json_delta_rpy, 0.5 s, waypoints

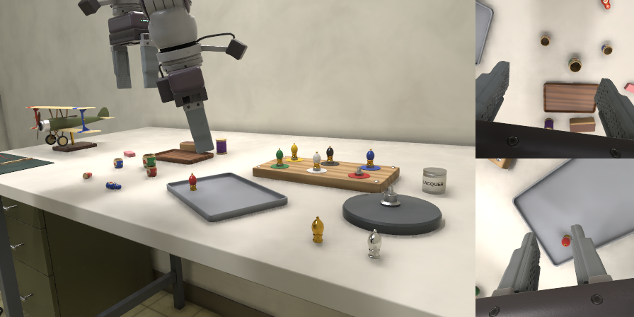R 489 47 89, 24 -1 -97, -60 -79 -14, 36. L 485 235 188, 0 0 -100, 0 100 0, 94. Camera 103 -427 188, 68 70 -21, 71 -71 -4

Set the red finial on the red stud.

{"right": {"position": {"x": -19.4, "y": 15.1, "z": -34.0}, "rotation": {"roll": -7.1, "pitch": 3.6, "yaw": 33.6}}, "left": {"position": {"x": -0.2, "y": 0.1, "z": 0.1}, "rotation": {"roll": 0.0, "pitch": -0.1, "yaw": 0.0}}}
